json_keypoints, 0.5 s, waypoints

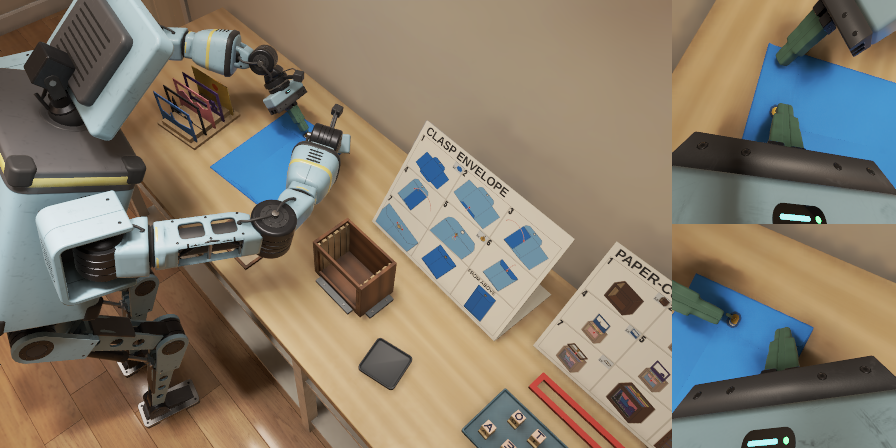R 713 -44 22, 39 52 -76, 80 -60 0, 0. L 675 45 41, 18 -61 -77, -96 -29 1, 0. Base. Camera 116 -1036 1234, 31 50 -81, 85 -53 -1
{"right": {"points": [666.3, -105.8, 113.1, 705.4, -37.7, 21.8, 721.4, -49.8, 21.8]}, "left": {"points": [653.5, 118.3, 133.7, 665.6, 41.8, 41.4, 684.8, 47.6, 41.3]}, "base": [0.0, 0.0, 0.000]}

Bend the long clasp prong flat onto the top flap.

{"right": {"points": [667.0, -105.4, 104.6, 705.4, -38.4, 12.2, 721.3, -50.5, 12.2]}, "left": {"points": [659.3, 117.8, 131.7, 671.4, 41.3, 39.5, 690.6, 47.2, 39.3]}, "base": [0.1, 0.4, 0.000]}
